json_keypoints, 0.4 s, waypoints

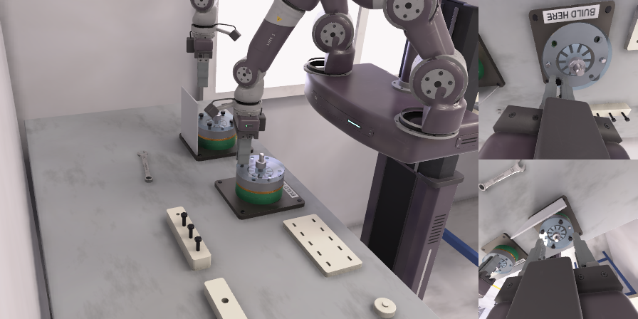R 348 -379 1053, 0 0 -100, -33 -94 0, 56. L 348 -88 948, 1 0 -100, 27 96 0, 12. Base. Camera 829 889 1527, -38 -79 -47, -91 41 6
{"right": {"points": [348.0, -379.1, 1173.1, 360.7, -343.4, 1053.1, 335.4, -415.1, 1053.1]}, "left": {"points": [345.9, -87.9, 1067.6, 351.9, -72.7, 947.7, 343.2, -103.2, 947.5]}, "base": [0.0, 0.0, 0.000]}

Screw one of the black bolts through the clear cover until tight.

{"right": {"points": [348.1, -379.1, 1173.0, 360.9, -343.5, 1052.9, 335.5, -415.2, 1053.0]}, "left": {"points": [346.2, -88.5, 1067.7, 354.4, -66.0, 947.9, 341.1, -110.8, 947.6]}}
